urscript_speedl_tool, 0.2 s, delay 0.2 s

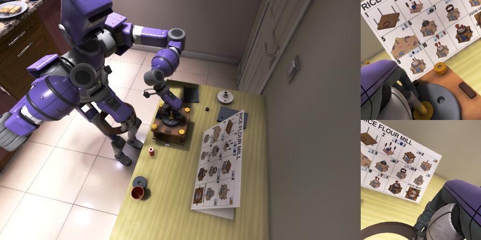R -187 608 386, 0 100 0, 83 0 -56, 0, tips 14 40 124, 19 54 125, 4 51 126, -12 45 121. L -31 806 556, -8 99 -13, -94 -3 34, 21, tips 17 -22 106, 17 -73 107, 6 -44 74, -10 -41 66. Base. Camera 1786, 1 83 55, 100 -1 0

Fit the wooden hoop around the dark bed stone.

speedl(in_tool([0.000, 0.000, 0.000, 0.00, 0.00, 0.00]), a=5) # right
rq_move(255) # right
set_thumb([0.000, 0.000, 0.000]) # right
set_index([0.000, 0.000, 0.000]) # right
set_middle([0.000, 0.000, 0.000]) # right
set_ring([0.000, 0.000, 0.000]) # right
speedl(in_tool([0.007, 0.005, -0.100, 0.00, 0.00, 0.00]), a=5) # left
rq_move(198) # left
set_thumb([0.000, 0.000, 0.000]) # left
set_index([0.000, 0.000, 0.000]) # left
set_middle([0.000, 0.000, 0.000]) # left
set_ring([0.000, 0.000, 0.000]) # left
set_base([0.000, 0.000, 0.00])
